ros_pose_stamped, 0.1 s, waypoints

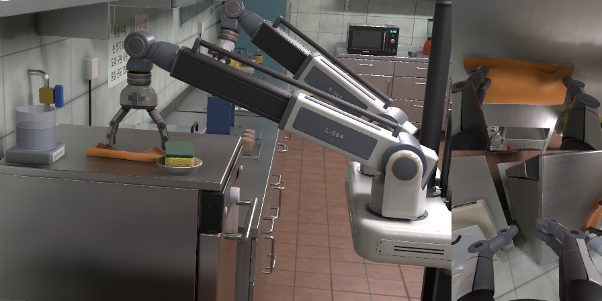R 559 -226 1284, 17 34 -92, 6 93 36, 28, tips 0 -23 146, 12 22 147, -12 22 147. L 698 142 1200, 1 1 -100, -100 0 -1, 121, tips 0 69 146, 12 -69 147, -12 -69 147. Camera 293 1806 1632, 11 -96 -25, -99 -12 4
right_pose: {position: {x: 0.5595, y: -0.2263, z: 1.2837}, orientation: {x: 0.046, y: 0.979, z: 0.180, w: 0.080}}
right_gripper: {position: 0.0277}
right_thumb: {thumb_x: 0.0000, thumb_y: -0.0232, thumb_z: 0.1455}
right_index: {index_x: 0.0115, index_y: 0.0217, index_z: 0.1466}
right_middle: {middle_x: -0.0115, middle_y: 0.0216, middle_z: 0.1469}
left_pose: {position: {x: 0.6975, y: 0.1416, z: 1.2003}, orientation: {x: -0.707, y: 0.707, z: 0.000, w: 0.004}}
left_gripper: {position: 0.1213}
left_thumb: {thumb_x: 0.0000, thumb_y: 0.0694, thumb_z: 0.1456}
left_index: {index_x: 0.0115, index_y: -0.0689, index_z: 0.1469}
left_middle: {middle_x: -0.0115, middle_y: -0.0689, middle_z: 0.1470}

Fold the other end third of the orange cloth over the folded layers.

right_pose: {position: {x: 0.5586, y: -0.2266, z: 1.2835}, orientation: {x: 0.046, y: 0.981, z: 0.173, w: 0.080}}
right_gripper: {position: 0.0279}
right_thumb: {thumb_x: 0.0000, thumb_y: -0.0238, thumb_z: 0.1458}
right_index: {index_x: 0.0115, index_y: 0.0214, index_z: 0.1465}
right_middle: {middle_x: -0.0115, middle_y: 0.0218, middle_z: 0.1466}
left_pose: {position: {x: 0.6971, y: 0.1416, z: 1.1913}, orientation: {x: -0.706, y: 0.708, z: 0.000, w: 0.003}}
left_gripper: {position: 0.1104}
left_thumb: {thumb_x: 0.0000, thumb_y: 0.0626, thumb_z: 0.1477}
left_index: {index_x: 0.0115, index_y: -0.0635, index_z: 0.1484}
left_middle: {middle_x: -0.0115, middle_y: -0.0631, middle_z: 0.1488}
